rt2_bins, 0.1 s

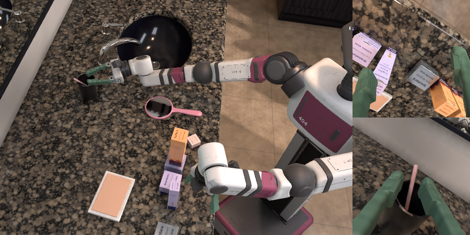R 535 -707 119, 90 -40 -16, -37 -91 17, 22. L 523 -70 183, 0 0 -100, 0 100 0, 100. Camera 902 185 1148, -41 -43 -80, -79 61 7

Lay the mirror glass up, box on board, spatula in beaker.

0 128 128 128 128 128 128 198 128 128 128 128 128 128 0
